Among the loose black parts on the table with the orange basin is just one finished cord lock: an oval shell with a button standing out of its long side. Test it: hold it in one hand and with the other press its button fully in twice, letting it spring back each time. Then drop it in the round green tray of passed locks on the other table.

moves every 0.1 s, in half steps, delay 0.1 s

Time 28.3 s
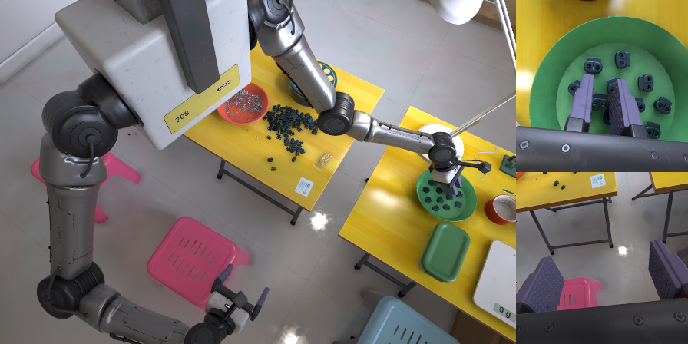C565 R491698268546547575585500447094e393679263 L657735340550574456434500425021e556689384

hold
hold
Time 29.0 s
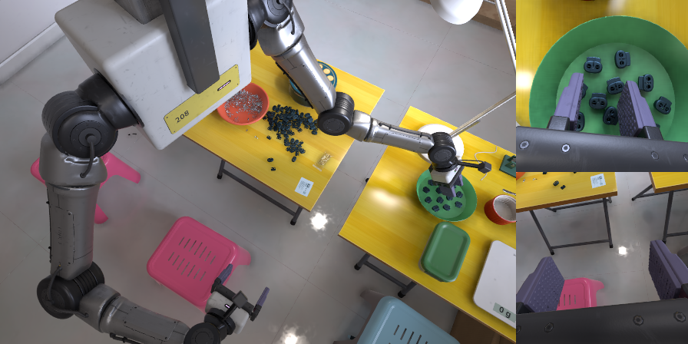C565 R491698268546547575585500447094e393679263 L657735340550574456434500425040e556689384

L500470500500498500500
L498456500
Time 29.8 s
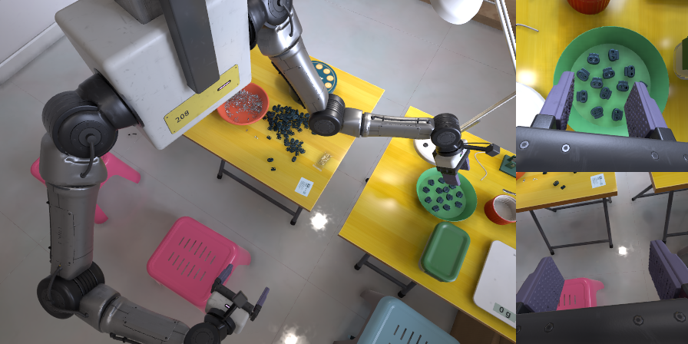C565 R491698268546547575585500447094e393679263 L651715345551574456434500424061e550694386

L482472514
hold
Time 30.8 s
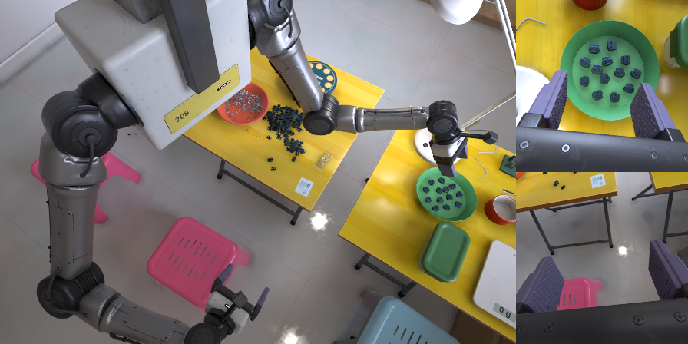C565 R491698268546547575585500447094e393679263 L647709349550574456434500425070e547696388

hold
hold
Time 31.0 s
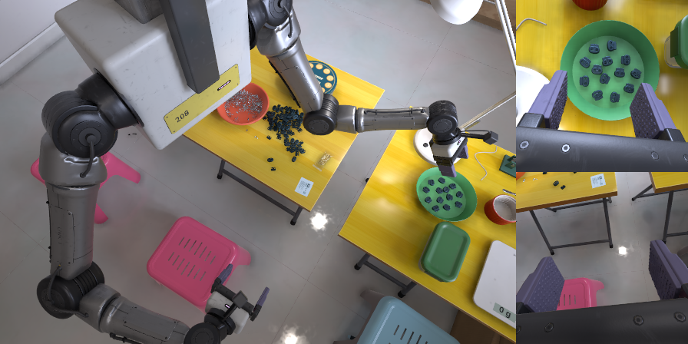C565 R491698268546547575585500447094e393679263 L647709349550574456434500425070e547696388

done
